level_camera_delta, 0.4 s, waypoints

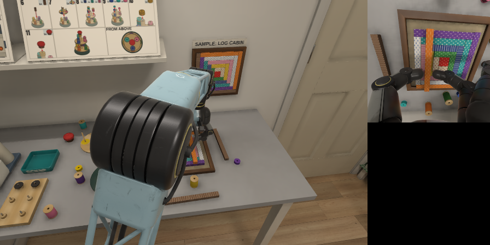R 39 617 645, -6 100 -1, -99 -6 -13, 19, tips 0 -24 158, 30 124 157, 0 18 160, -30 124 157. Camera 679, 0 63 78, 100 -1 0

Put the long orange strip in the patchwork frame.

R500504500500500500497t500503499i500500499m500500500r500501500
